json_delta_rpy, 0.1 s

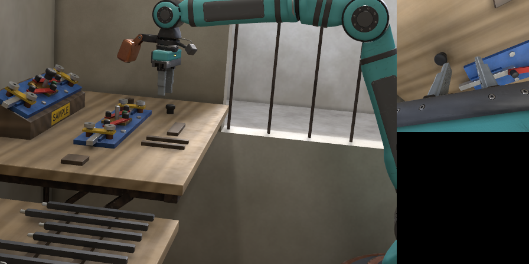R 831 -4 81, 0 1 -100, 9 100 1, 44. Camera 250 1839 447, 24 -94 -24, -96 -26 7

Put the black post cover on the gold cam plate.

{"arm": {"position": {"x": -1.0, "y": -6.9, "z": -8.7}, "rotation": {"roll": 0.0, "pitch": 0.0, "yaw": 1.0}}}
